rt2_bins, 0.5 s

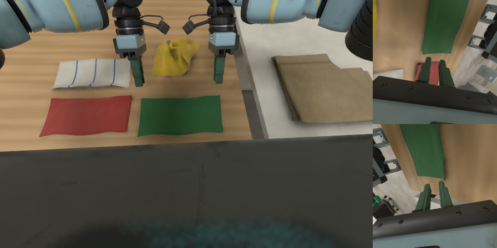R 490 -113 904, -55 -1 -83, 83 0 -55, 18. L 490 117 905, -56 0 -83, -83 0 56, 18. Base. Head -3 66. Camera 166 -3 1304, 41 -2 -91, -5 -100 0

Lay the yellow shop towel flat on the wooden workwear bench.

0 150 129 133 127 105 128 185 138 128 132 128 105 128 185 128 128 128 128 128
